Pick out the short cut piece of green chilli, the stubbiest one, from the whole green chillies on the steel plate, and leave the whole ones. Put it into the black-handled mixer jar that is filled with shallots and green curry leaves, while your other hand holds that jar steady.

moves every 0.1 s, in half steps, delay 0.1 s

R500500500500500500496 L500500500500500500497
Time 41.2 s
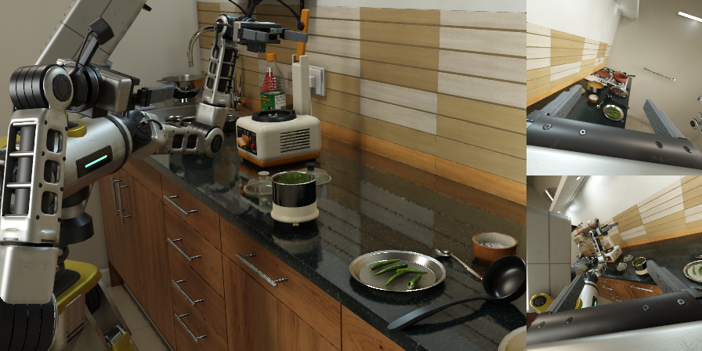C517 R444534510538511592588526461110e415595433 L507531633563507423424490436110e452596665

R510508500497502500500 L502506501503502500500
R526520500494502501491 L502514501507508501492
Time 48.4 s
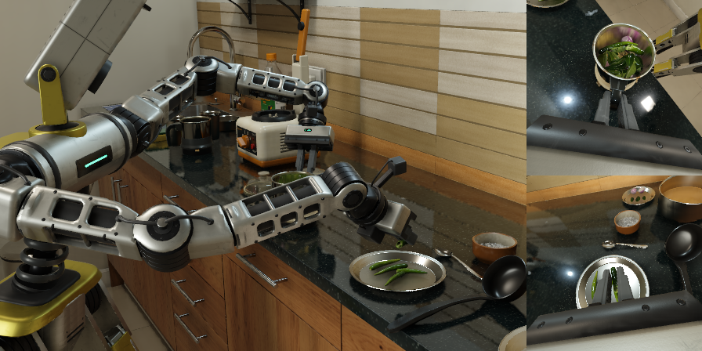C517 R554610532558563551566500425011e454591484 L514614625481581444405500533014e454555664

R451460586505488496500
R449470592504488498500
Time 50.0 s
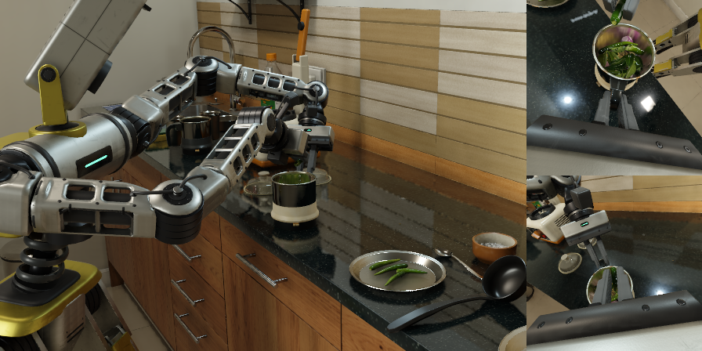C517 R511596607543553573586500449011e455587506 L514614625481581444405500533014e454555664

R495542526
R501544516500498500500
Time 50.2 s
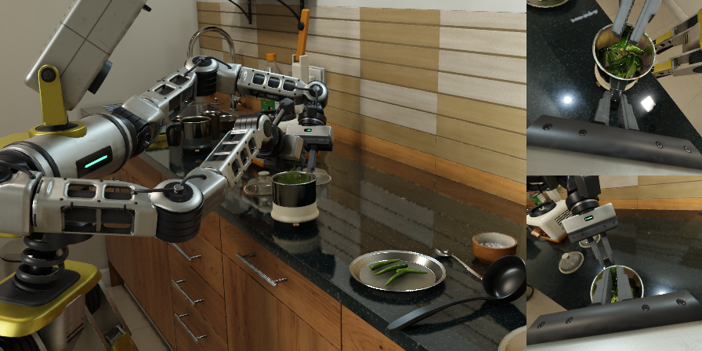C517 R510601610543553573586500450011e455589508 L514614625481581444405500533014e454555664

R503540510
R505534506
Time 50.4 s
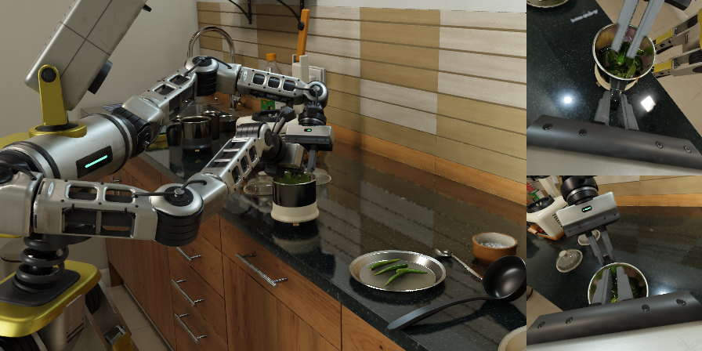C517 R511605612542553574587500450011e454591509 L514614625481581444405500533014e454555664

R504528505
R502518501
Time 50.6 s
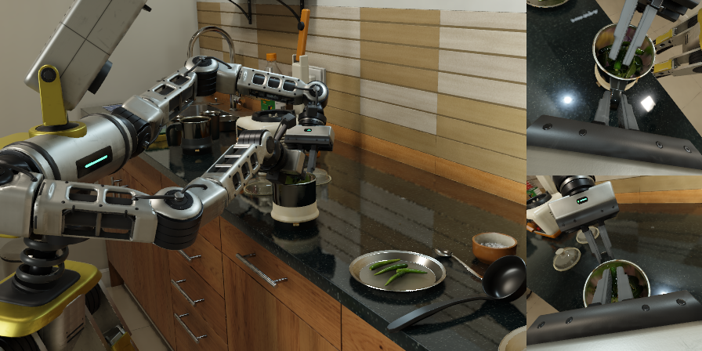C517 R511608612542553574587500450011e454593510 L514614625481581444405500533014e454555664

hold
R500500500
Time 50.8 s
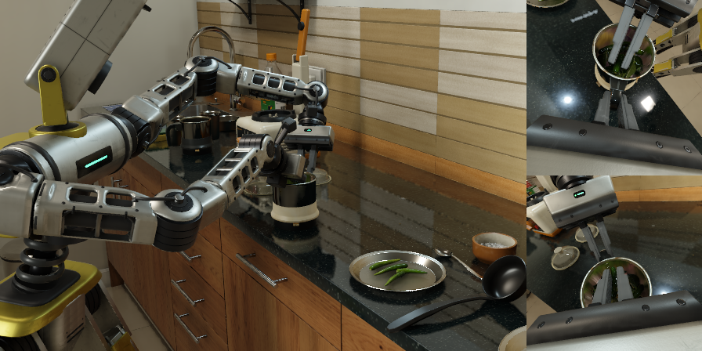C517 R511610612542553574587500450011e454593510 L514614625481581444405500533014e454555664

hold
hold
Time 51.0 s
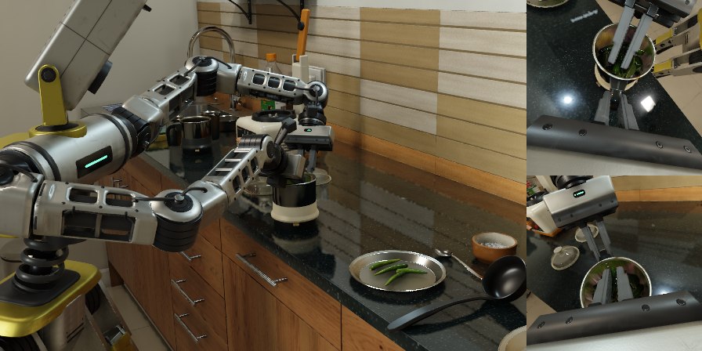C517 R511609612542553574587500450011e454593510 L514614625481581444405500533014e454555664

hold
R500500500500500500509
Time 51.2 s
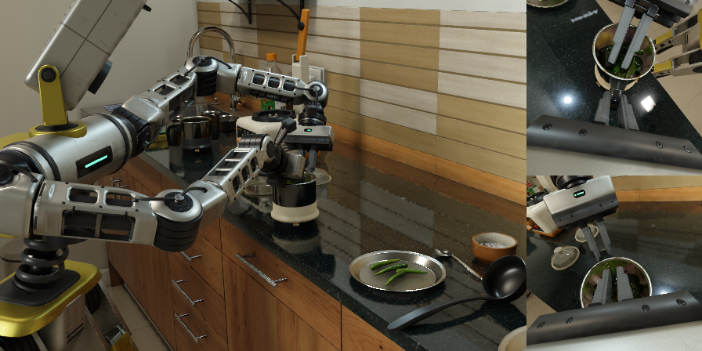C517 R511609612542553574587500450011e454593510 L514614625481581444405500533014e454555664

hold
hold
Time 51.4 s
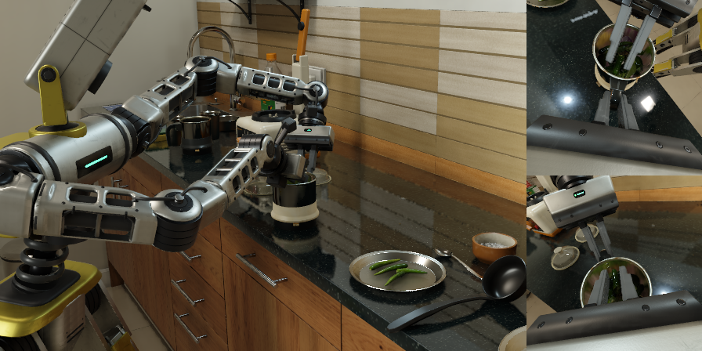C517 R511609612542553574587500450020e454593510 L514614625481581444405500533014e454555664

R500486497
R496466495500500500504
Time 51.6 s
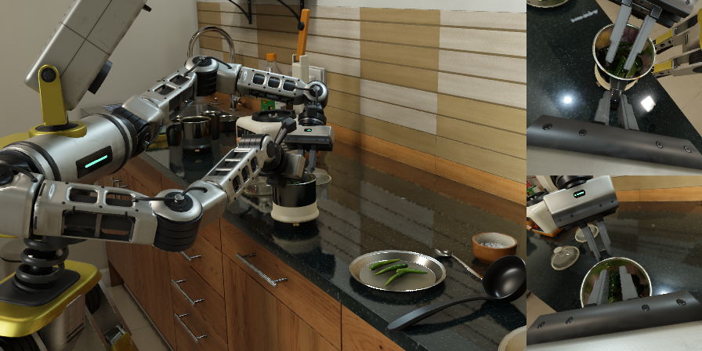C517 R511608612542553574587500450020e454593510 L514614625481581444405500533014e454555664

R495450491
R493438487500500500538
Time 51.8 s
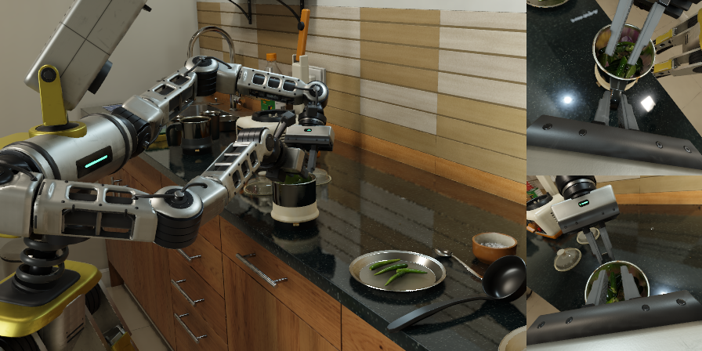C517 R511603611542553574587500450024e455590509 L514614625481581444405500533014e454555664

R485432473
R478430457500500500540
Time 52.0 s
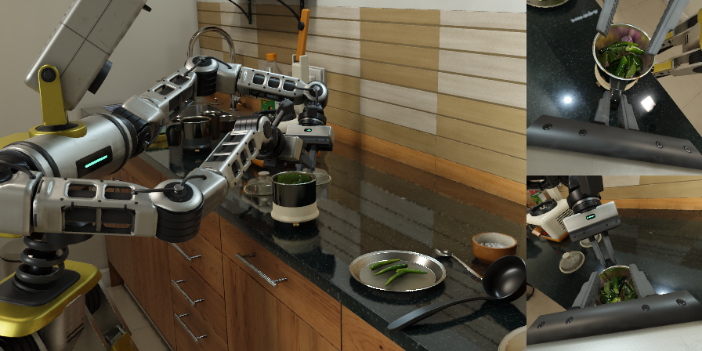C517 R509595609542553574587500450062e455587506 L514614625481581444405500533014e454555664

R472436451500500500534
R473448454500500500519
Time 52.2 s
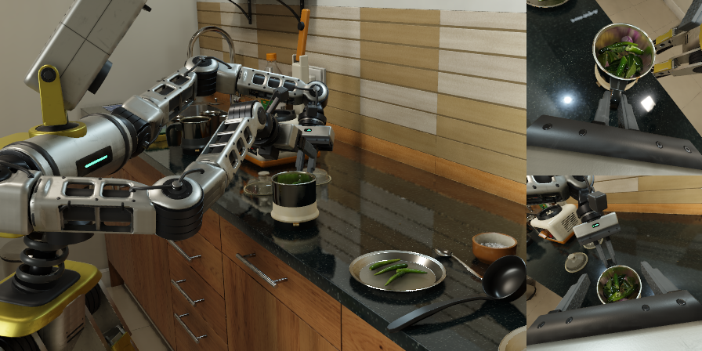C517 R506588603543553574587500450096e456584500 L514614625481581444405500533014e454555664

R480462464
R487474475 L500500500500500500526
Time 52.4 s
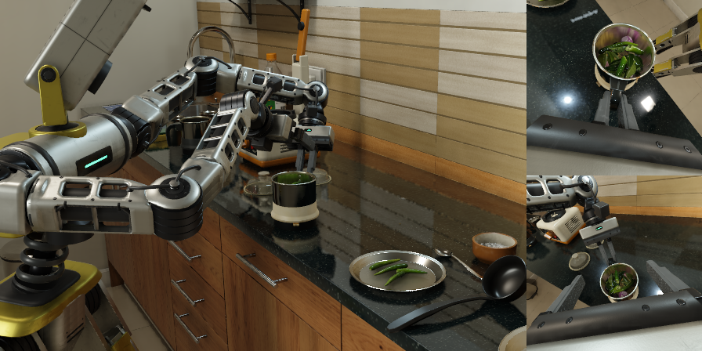C517 R504584599543553573587500450110e457583496 L514614625481581444405500533014e454555664

R491486488
R496496495
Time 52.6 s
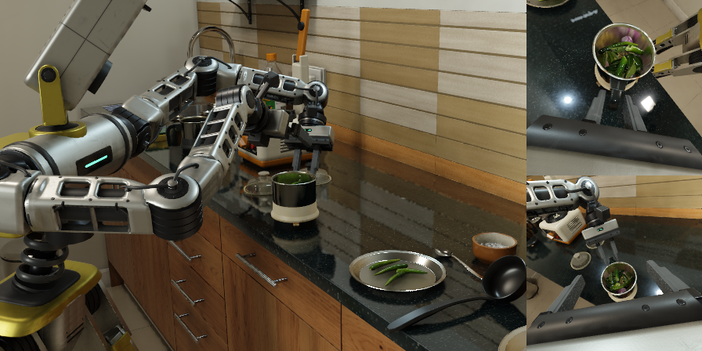C517 R503582597543553573587500450110e457582495 L514614625481581444405500533040e454555664

hold
hold
